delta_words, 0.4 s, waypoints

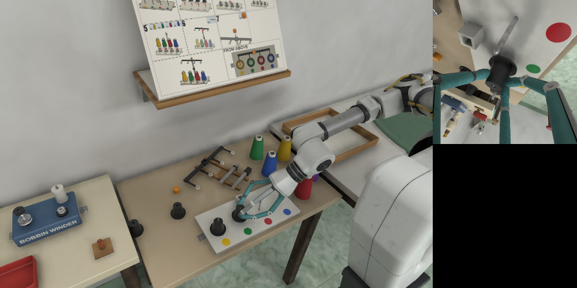R 96 726 548, -68 72 -15, 24 2 -97, 15, tips 0 -32 197, 2 4 198, -5 3 198. Camera 787, 1 63 78, 100 -2 0

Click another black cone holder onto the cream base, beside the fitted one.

R right 1 down 30 near 1 tipaway 0 open 38t500539487i457472469m544474470
